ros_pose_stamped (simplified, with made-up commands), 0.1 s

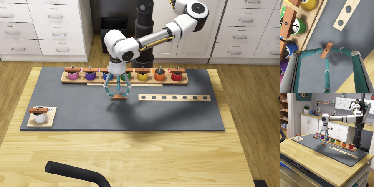R 40 -659 917, 0 0 -100, 27 -96 0, 42, tips 0 -28 200, 24 14 199, -24 14 199. Base. Camera 334 -1473 1818, -15 67 -72, 97 26 3
pose: {position: {x: 0.0400, y: -0.6594, z: 0.9166}, orientation: {x: -0.991, y: -0.137, z: 0.000, w: 0.000}}
gripper: {position: 0.0419}
thumb: {thumb_x: 0.0000, thumb_y: -0.0275, thumb_z: 0.1996}
index: {index_x: 0.0235, index_y: 0.0137, index_z: 0.1993}
middle: {middle_x: -0.0235, middle_y: 0.0138, middle_z: 0.1992}
base: {forward: 0.0000, left: 0.0000, turn_left: 0.000}

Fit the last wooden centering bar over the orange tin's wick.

pose: {position: {x: 0.0405, y: -0.6597, z: 0.8973}, orientation: {x: -0.991, y: -0.136, z: -0.001, w: 0.000}}
gripper: {position: 0.0425}
thumb: {thumb_x: 0.0000, thumb_y: -0.0275, thumb_z: 0.2000}
index: {index_x: 0.0241, index_y: 0.0141, index_z: 0.1999}
middle: {middle_x: -0.0242, middle_y: 0.0134, middle_z: 0.1998}
base: {forward: 0.0001, left: 0.0000, turn_left: 0.000}
